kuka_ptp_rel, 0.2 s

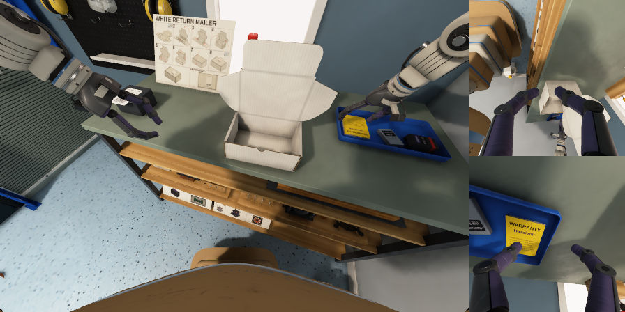R joints 121 44 -123 73 -64 13 34, 549 -430 85, 35 0 -94, 6 100 2, 82, tips 0 -50 146, 0 49 147. L joints 132 51 -113 110 -54 32 -20, 414 206 165, 14 -51 -85, 99 1 16, 25, tips 0 21 146, 0 -20 146. Torso joints 423. Base. Head 0 52. Camera 105 0 435, 62 0 -79, 0 -100 0

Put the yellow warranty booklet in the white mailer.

R: PTP_REL {A1 -4.52, A2 -4.72, A3 -1.74, A4 -13.99, A5 0.95, A6 3.08, A7 -0.73}
R: GRIP(82.5)
L: GRIP(25.3)
